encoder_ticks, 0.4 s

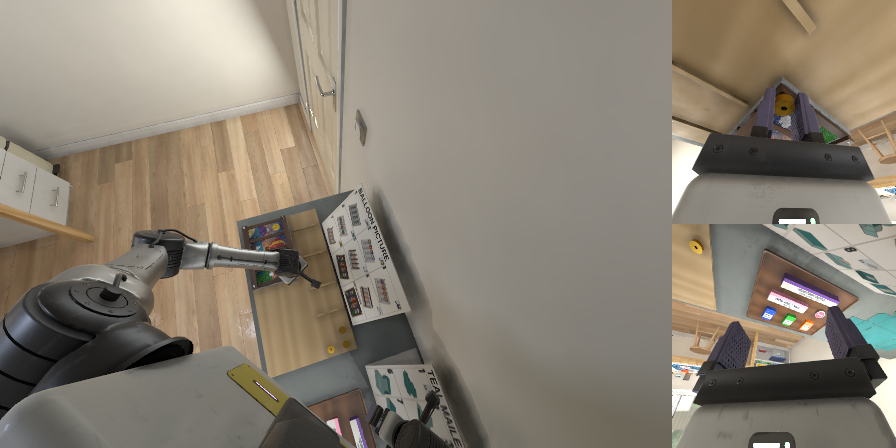R joints -48 -5 0 141 0 -105 1, 75 -211 1077, -20 7 -98, -7 -100 -6, 94. L joints 8 41 -65 93 27 -60 -43, 257 244 878, 0 0 -100, -99 15 0, 23. Torso joints 673. Base. Camera 207 31 1796, 30 20 -93, 56 -83 0
1502,1996,2047,3657,2052,849,2055,94,2134,2517,1309,3110,2357,1360,1558,23,673,0,0,2048

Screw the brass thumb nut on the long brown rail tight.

1502,1996,2047,3658,2052,849,2055,94,2264,2543,1115,3106,2391,1414,1060,0,673,0,0,2048
